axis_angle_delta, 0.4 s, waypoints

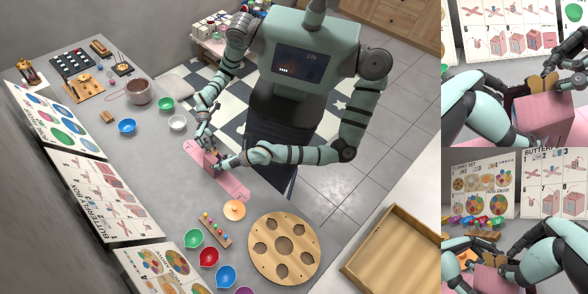R 394 -202 132, 34 75 -57, 91 -42 0, 5, tips 13 26 104, 13 51 104, 6 37 55. L 412 -165 85, -30 -66 -69, -91 41 0, 39, tips 13 -3 105, 13 -73 105, 5 -37 56. Base. Camera 963 53 992, -55 -21 -81, -37 93 2

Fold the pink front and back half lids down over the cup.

right position: 0.0 0.0 -0.3; rotation: 0.81 -0.57 -0.15 1.4; gripper: 0.0; thumb: 0.0 0.5 -0.1; index: 0.1 -0.4 -0.1; middle: 0.0 0.1 -0.1
left position: -0.1 0.0 -0.1; rotation: 0.00 -0.07 -1.00 0.1; gripper: 2.5; thumb: 0.0 -1.8 -0.1; index: 0.0 1.7 -0.1; middle: 0.0 -0.1 -0.3
base: 0.0 0.0 0.0
